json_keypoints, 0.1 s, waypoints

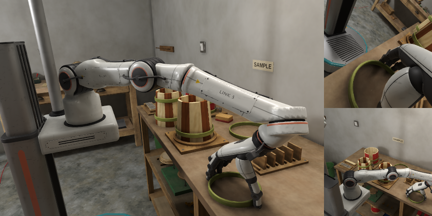R 486 -449 15, -1 2 -100, -34 94 2, 136, tips 22 -20 172, 31 155 173, 6 157 173, -18 153 171, -40 149 145. Base. Camera 126 -1004 494, 25 92 -30, 96 -29 -8
{"arm": {"points": [487.2, -450.9, 135.3, 512.9, -522.1, 13.7, 460.0, -375.1, 16.9], "thumb": [21.6, -20.2, 172.4], "index": [30.8, 155.3, 173.0], "middle": [5.5, 157.2, 173.1], "ring": [-17.7, 153.0, 171.4], "little": [-39.5, 148.8, 144.8]}, "base": [0.0, 0.0, 0.000]}

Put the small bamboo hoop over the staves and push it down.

{"arm": {"points": [486.9, -449.5, 133.1, 512.0, -520.8, 11.4, 459.5, -373.6, 14.8], "thumb": [21.1, -4.6, 175.9], "index": [29.0, 145.8, 176.6], "middle": [5.5, 150.2, 174.1], "ring": [-17.7, 147.9, 172.4], "little": [-39.6, 148.7, 144.9]}, "base": [-0.3, -0.2, 0.000]}
